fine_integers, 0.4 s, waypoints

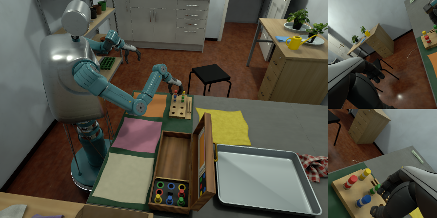R 591 -163 104, -1 -1 -100, 95 -33 0, 28, tips 15 25 124, 21 68 125, 4 68 125. L 427 173 227, 9 0 -100, -100 4 -9, 70, tips 15 -4 125, 21 -89 126, 4 -89 125. Base. Camera 31 -1121 927, 34 68 -66, 90 -44 0
59083,-16285,10351,25546,18213,-218,2792,1513,2544,12397,2097,6846,12540,404,6825,12534,42653,17294,22716,-21332,22134,-905,6990,1516,-441,12470,2109,-8923,12552,419,-8939,12528,0,0,0

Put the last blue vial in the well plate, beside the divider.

60013,-14892,9243,25574,18257,-97,2801,1529,2551,12398,2094,6853,12538,397,6758,12534,42647,17295,22731,-21330,22140,-911,6999,1530,-410,12469,2104,-8897,12474,419,-8976,12596,0,0,-1
